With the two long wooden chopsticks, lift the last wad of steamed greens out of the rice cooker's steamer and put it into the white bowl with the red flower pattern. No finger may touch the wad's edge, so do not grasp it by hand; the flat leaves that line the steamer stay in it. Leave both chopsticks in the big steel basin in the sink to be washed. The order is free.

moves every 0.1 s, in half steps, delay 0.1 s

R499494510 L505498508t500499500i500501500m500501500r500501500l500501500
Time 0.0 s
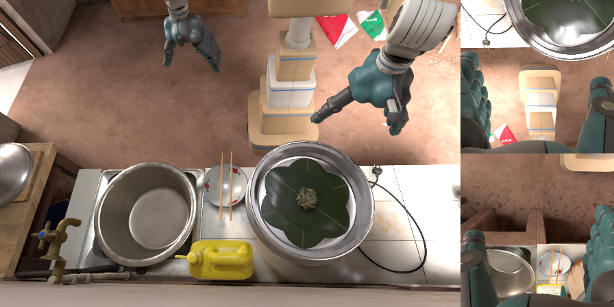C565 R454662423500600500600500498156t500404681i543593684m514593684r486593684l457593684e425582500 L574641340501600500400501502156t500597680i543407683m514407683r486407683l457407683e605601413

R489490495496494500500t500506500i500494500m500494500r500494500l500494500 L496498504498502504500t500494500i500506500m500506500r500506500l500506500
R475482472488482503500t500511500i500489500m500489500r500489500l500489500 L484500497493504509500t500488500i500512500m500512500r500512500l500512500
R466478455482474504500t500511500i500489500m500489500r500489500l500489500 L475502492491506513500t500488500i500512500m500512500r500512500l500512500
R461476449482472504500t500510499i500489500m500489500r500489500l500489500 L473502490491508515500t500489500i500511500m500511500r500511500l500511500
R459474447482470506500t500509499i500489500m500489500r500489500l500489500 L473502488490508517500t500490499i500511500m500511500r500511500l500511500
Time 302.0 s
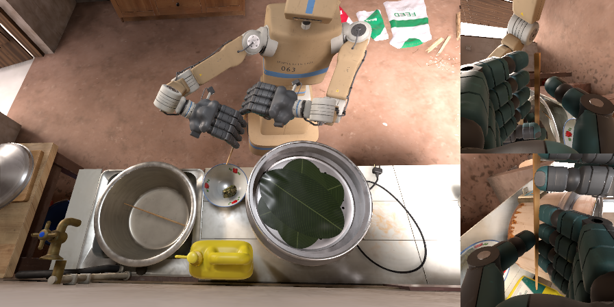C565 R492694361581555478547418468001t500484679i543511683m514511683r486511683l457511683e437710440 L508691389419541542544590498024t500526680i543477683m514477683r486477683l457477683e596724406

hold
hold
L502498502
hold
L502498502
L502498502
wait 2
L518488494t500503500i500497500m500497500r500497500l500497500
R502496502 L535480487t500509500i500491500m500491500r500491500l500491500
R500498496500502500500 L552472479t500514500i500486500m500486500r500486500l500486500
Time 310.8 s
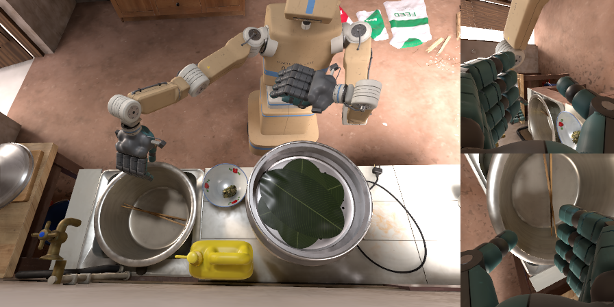C565 R406710345497596473468473409059t500456680i543541684m514541684r486541684l457541684e452683423 L538679394419540542543590498059t500544680i543459683m514459683r486459683l457459683e618723399

R546478566524496478500
R537482557520496480500
R536486547515496487500e549374512
R528492540511498493500
R529492532508496495500
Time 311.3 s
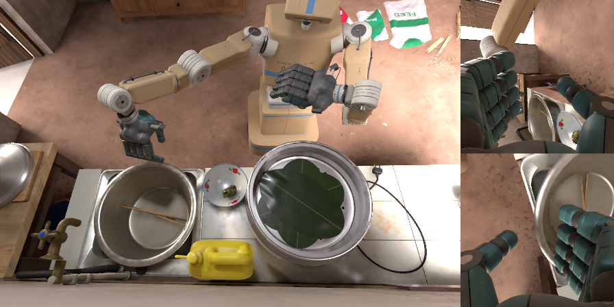C565 R415705358515598490468495405059t500456680i543541684m514541684r486541684l457541684e459661426 L538679394419540542543590498059t500544680i543459683m514459683r486459683l457459683e618723399

R514496517
hold
hold
hold
hold
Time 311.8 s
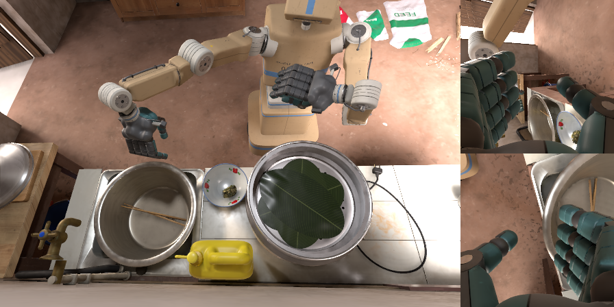C565 R416705360517598492469498405059t500456680i543541684m514541684r486541684l457541684e460660426 L538679394419540542543590498059t500544680i543459683m514459683r486459683l457459683e618723399

hold
hold
hold
hold
hold
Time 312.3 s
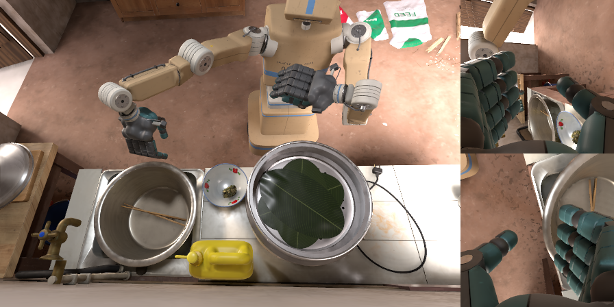C565 R416705360517598492469498405059t500456680i543541684m514541684r486541684l457541684e460660426 L538679394419540542543590498059t500544680i543459683m514459683r486459683l457459683e618723399

hold
hold
hold
hold
hold
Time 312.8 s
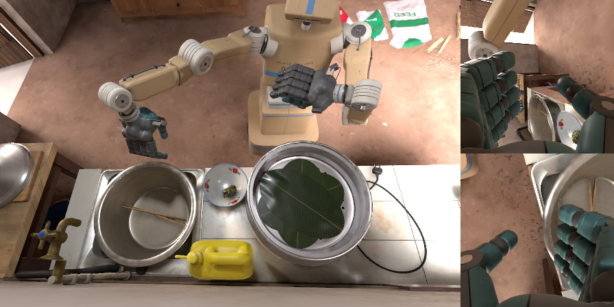C565 R416705360517598492469497405059t500456680i543541684m514541684r486541684l457541684e460660426 L538679394419540542543590498059t500544680i543459683m514459683r486459683l457459683e618723399

done
